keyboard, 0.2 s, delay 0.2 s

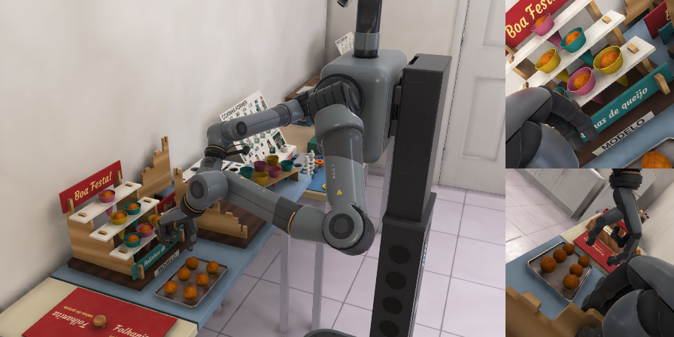R -134 717 1319, -7 98 -20, -31 -21 -93, 4, tips 17 38 123, 25 59 124, 6 58 124, -13 57 121. L -199 725 1109, 1 100 0, 91 -1 -41, 46, tips 16 -15 124, 26 -78 125, 6 -78 124, -13 -40 67. Base. Camera 837, 0 42 91, 100 1 0

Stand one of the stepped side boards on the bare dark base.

R> z9 thumb 0 -5 0 index 1 4 0 middle 0 5 0 ring -1 4 0
